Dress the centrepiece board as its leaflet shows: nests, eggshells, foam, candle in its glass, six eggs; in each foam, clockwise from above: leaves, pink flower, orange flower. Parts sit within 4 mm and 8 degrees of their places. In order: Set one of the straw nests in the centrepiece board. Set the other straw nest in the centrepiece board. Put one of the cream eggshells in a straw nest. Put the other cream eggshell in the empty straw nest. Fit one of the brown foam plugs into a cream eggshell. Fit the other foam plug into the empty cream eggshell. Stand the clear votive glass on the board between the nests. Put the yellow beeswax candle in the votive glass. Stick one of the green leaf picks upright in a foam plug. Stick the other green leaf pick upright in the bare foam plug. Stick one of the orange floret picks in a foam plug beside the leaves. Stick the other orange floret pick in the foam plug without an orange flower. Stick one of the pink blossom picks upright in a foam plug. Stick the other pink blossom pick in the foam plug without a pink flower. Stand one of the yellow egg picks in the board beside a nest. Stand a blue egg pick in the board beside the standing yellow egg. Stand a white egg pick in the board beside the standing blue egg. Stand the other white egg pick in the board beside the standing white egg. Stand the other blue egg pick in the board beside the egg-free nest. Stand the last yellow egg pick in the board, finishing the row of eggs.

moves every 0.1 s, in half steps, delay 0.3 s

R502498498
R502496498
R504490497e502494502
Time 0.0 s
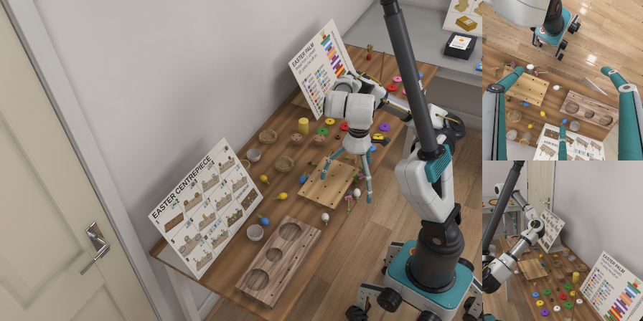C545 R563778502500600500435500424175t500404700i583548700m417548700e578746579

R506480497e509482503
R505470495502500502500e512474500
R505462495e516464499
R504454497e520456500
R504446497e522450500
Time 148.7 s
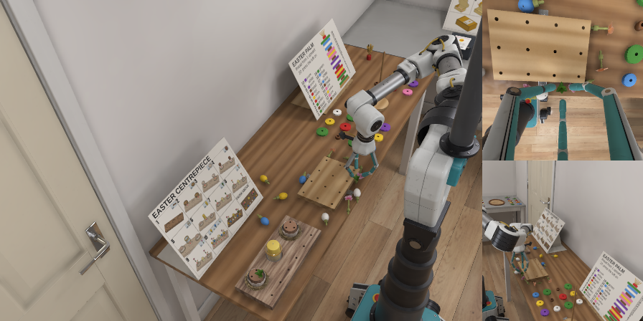C545 R580831555497599511587497549034t500477700i520512700m480512700e652728593

hold
R500506498
hold
hold
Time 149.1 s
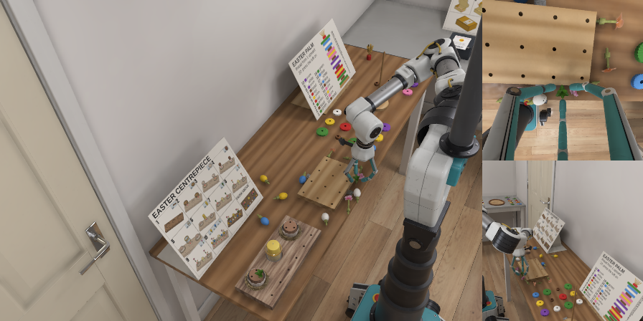C545 R580836555496599511587498548034t500477700i520512700m480512700e651731593

hold
Rt500504500i497498500m503498500
Rt500506500i495497500m505497500
Rt500506500
Rt500503499i497499499m503498499
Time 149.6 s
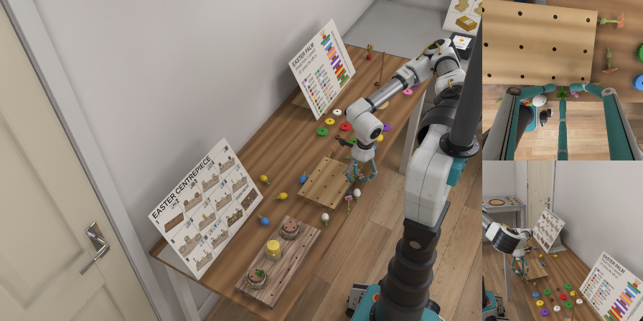C545 R580836555496599511587498548033t500477700i520511700m480512700e651731593

Rt500504499i496498499m504497499
R502504498t500501500i499499500m501499500
R502512498
hold
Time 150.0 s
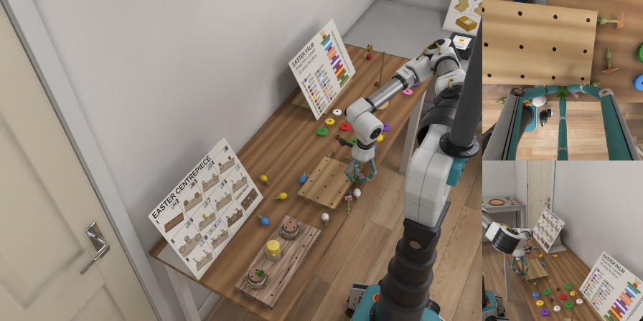C545 R580836555496599511587498548019t500485699i514508699m486508699e651731593

R499506496
Rt500499500
hold
Rt500498500
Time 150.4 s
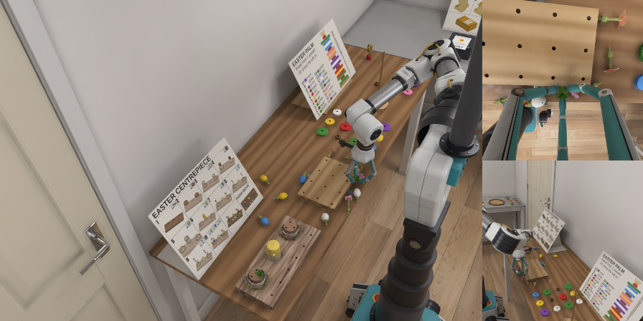C545 R580837555496599512588498548019t500485699i514508699m486508700e651732593

Rt500502500i499499501m503499500
R500498498t500504500i497498501m505497500
R502494498
R501480496t500504500i496498500m505497500
R496466490t500501500i495497500m505497500
R475452474t500499500i495497500m500499500
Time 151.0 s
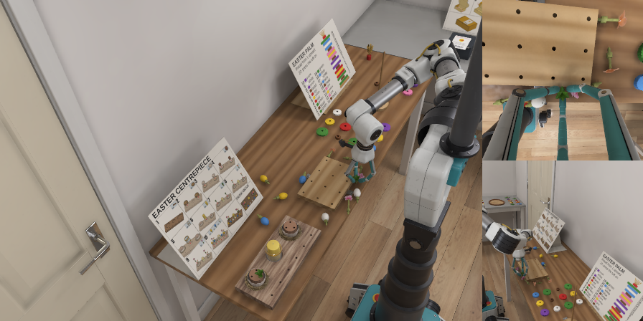C545 R580837555496599511588498548013t500488699i512507700m490506700e651731593

R451446454t500501500i499499500m502498499e441502510
R420448429t500506498i495498497m507496496
R401452410500502498500i497498498m508496497
R391456397i496498498
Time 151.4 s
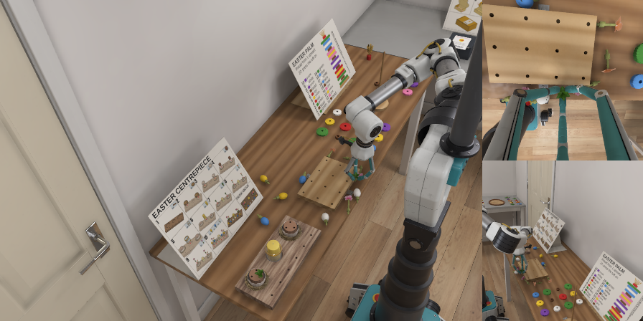C545 R575829550496599511587498548010t500488700i510505700m490505700e647731594

R386458394i495497498m506496498
R386462394500502500500t500504499e331526465
R386466394i495498498e335516454
R386466394500502502500e346514442
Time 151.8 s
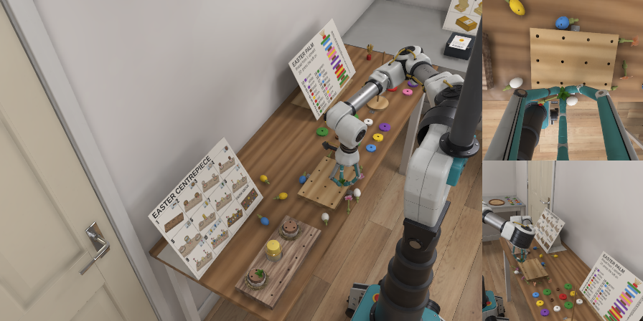C545 R555822533497599511588498548009t500489699i510505699m492505700e617738593

R386468394500502502500e354512430
R388472394
R388478396500502502500
R398492404
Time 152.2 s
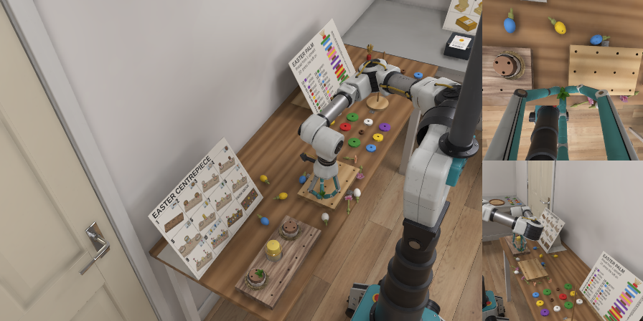C545 R534816514497599511589498546008t500489699i510505699m492505700e587741582

R412510418500502502500
R446528447
R475538474
R495530493
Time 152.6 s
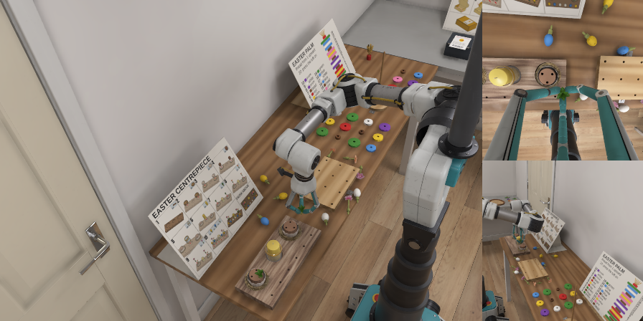C545 R516816498497599512589497545008t500489699i510505699m492505700e566742567

hold
hold
R502500498500500500500
hold
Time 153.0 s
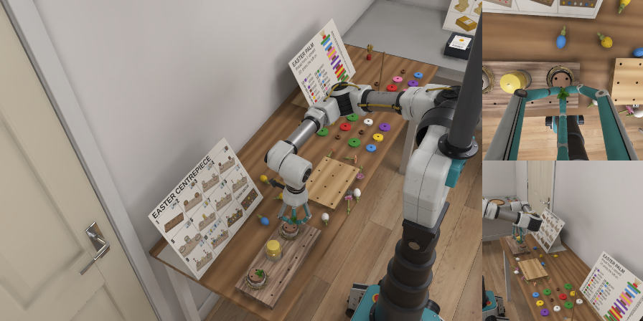C545 R515820496496599511589498545008t500489699i510505699m492505700e564745563

Rm505495498
hold
hold
R501504496
R501512494
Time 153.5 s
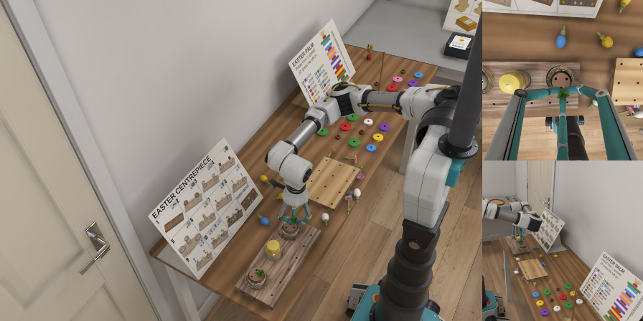C545 R515821496496599511589498545008t500489699i509505699m492505700e564745563

R501514494
R499514496
R500512498
R502512498
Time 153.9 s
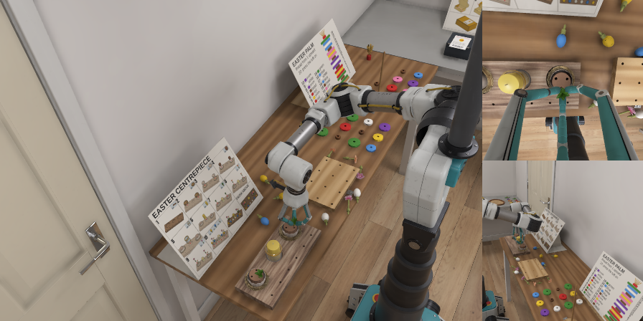C545 R515823496496599511589498545008t500489699i509505699m492505700e564746563

R502510498
R500508498
R500506498
R500506498
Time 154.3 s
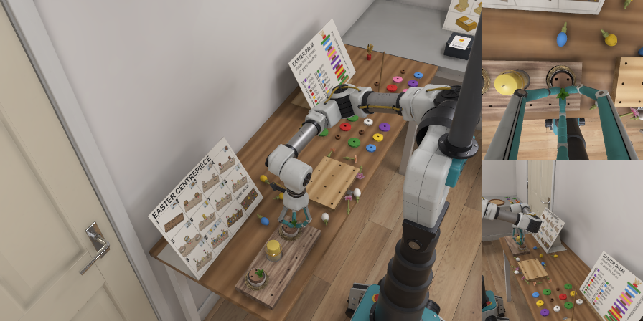C545 R515825496496599511589498545008t500489699i509505699m492504700e565747563

hold
hold
hold
Rt500503499i497498499m504498499
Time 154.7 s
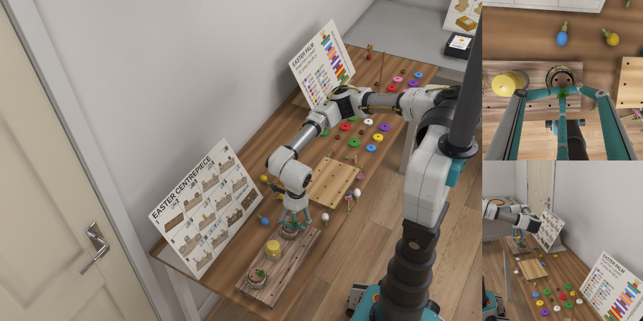C545 R515826496496599511589498545008t500489699i509505699m492504700e565748562

Rt500501500i499499500m501499500
Rt500499500i501500500m499500500
Rt500498500i501501500m499500500
Rt500498500i502501500m498501500
Rt500498500i502502500m498501500
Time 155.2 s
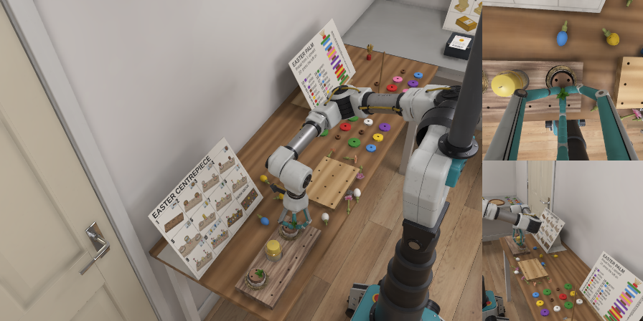C545 R515826496496599511589498545009t500489699i510505699m492505700e565748562

Rt500495500i505503500m494504500
Rt500489500i510506500m489506499
Rt500488500i510506500m488507499
hold
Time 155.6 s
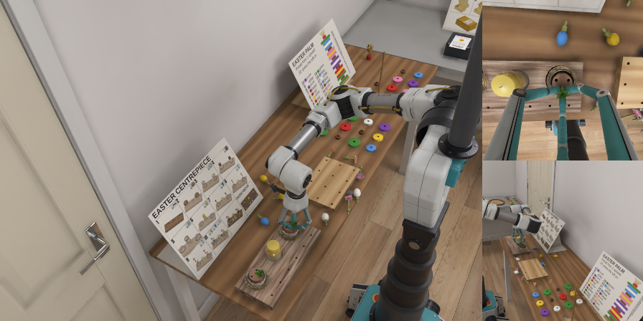C545 R515826496496599511589498545014t500486699i512507699m490506700e565748562

Rm496502500
hold
R504498497
R513500492
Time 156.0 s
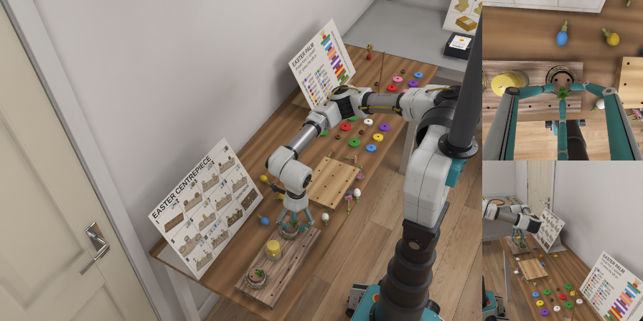C545 R515826496496599511589498545039t500474699i522513699m477513699e565748562

R526500485
R541502477
R548498473
R543490476
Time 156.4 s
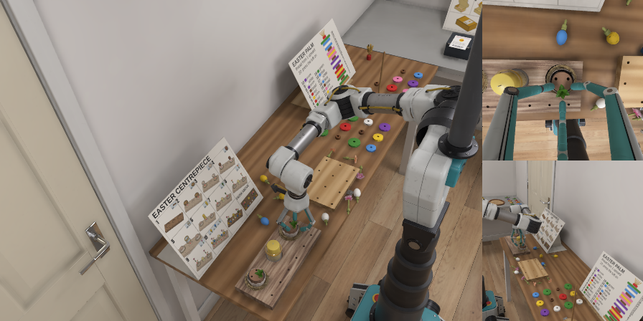C545 R517826495496599511589498545040t500474699i523513699m477513699e565748563

R529480483
R516482489
hold
hold
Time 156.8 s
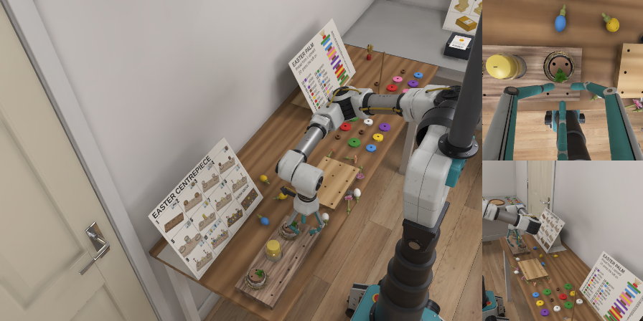C545 R524825491496599511589498545040t500474699i523513699m477513699e566749563

hold
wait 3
R503486508t500505500i496498500m504498500
R510476523498498500500
R525474559496496503500t500505500i496498500
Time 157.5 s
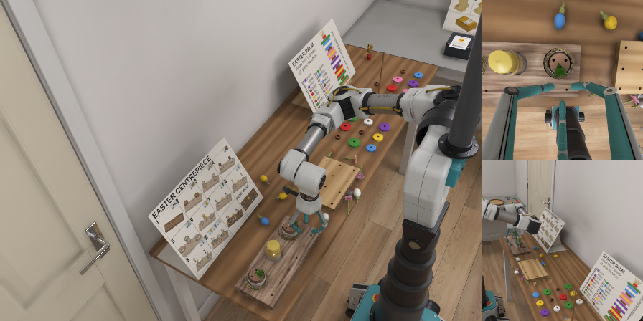C545 R525824491496599511589498545040t500474699i523513699m477513699e565749563

R538482591492494503500t500504500i496498500m504498500
R548490622491490506500t500503499i497498499m503498499
R554494635487486506500t500505498i494496498m507496498
R557496640485484509500t500501500i500499500m500500501
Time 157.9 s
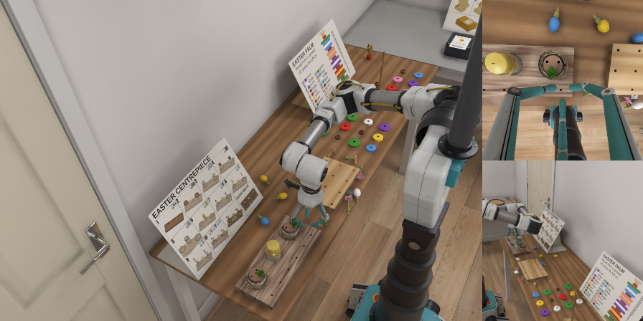C545 R529820502495600508588501547028t500480699i517510699m482510699e574746572

R557498640481482509500t500503499i496498499m504498499
R555500639482480511500t500498502i502501502m498501502
R555500639482480511500t500498501
R555502639482480513500m498501501
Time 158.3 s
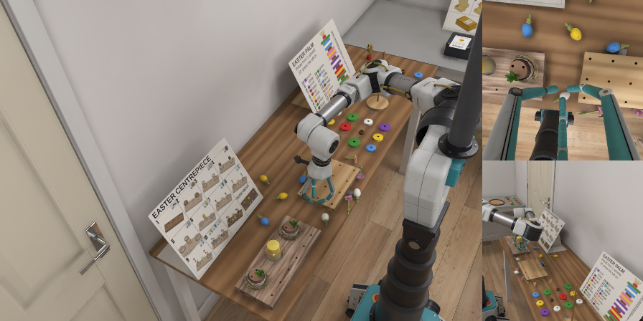C545 R539820527489599497582511556020t500484698i514508698m486508698e605740590

R555502639480480514500
R555502641480478516500
R555504641482478515500
R555504641485480517500
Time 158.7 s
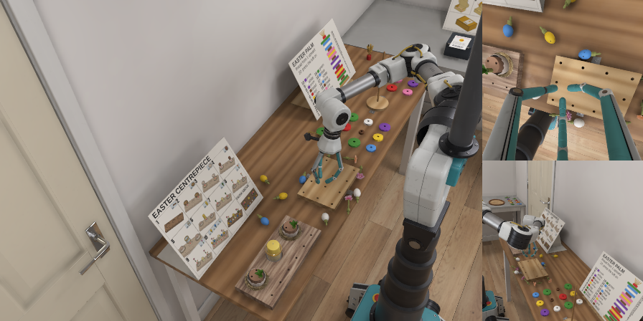C545 R548821551482597483574524563025t500481700i516509700m484509699e639733594

R555506639485482517500
R555510641487484517500
R553512639488484514500
R551520627490488512500e511498496
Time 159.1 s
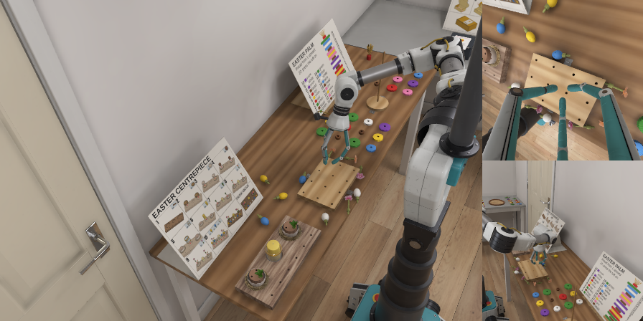C545 R558822576476592471563538568025t500481700i516509700m484509699e659727591

R543526606494490509500
R528536568497494507500
R514540532
R503530508
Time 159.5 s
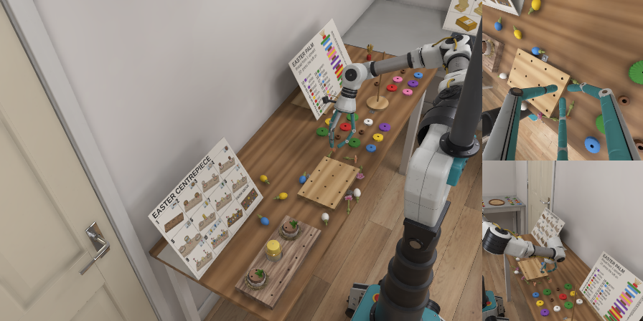C545 R565825596472589463556546569025t500481700i516509700m484509699e662727590

hold
hold
hold
hold
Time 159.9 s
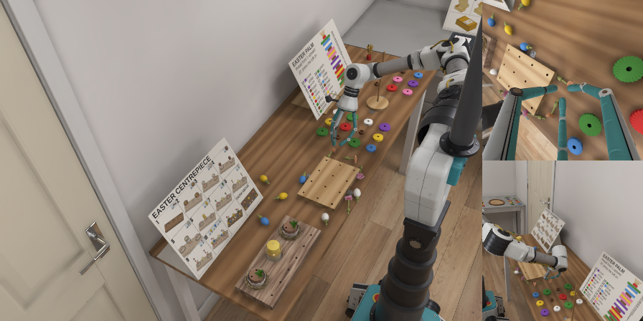C545 R567831601471588462554547570025t500481700i516509700m484509699e661729590

hold
R502496498
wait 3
R484508489500498500500
R470520479500496500500
R463530474
